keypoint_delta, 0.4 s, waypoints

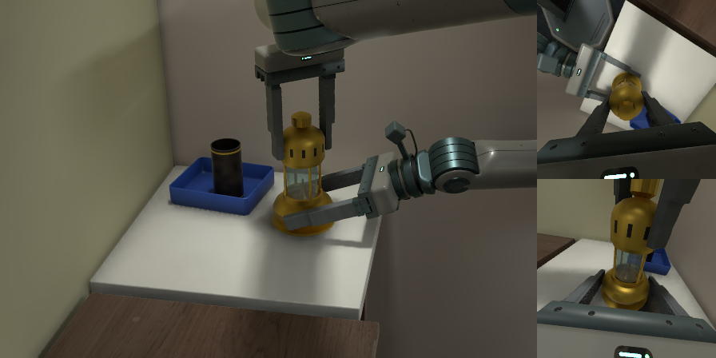R 25 646 1176, -92 35 21, 22 0 98, 99. L 32 538 1175, 0 100 0, -92 0 -39, 72. Base. Camera 675, -2 45 89, 100 4 0

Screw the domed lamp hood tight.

R499500500503499510498499490 L500500500489501496511501505 B500500500
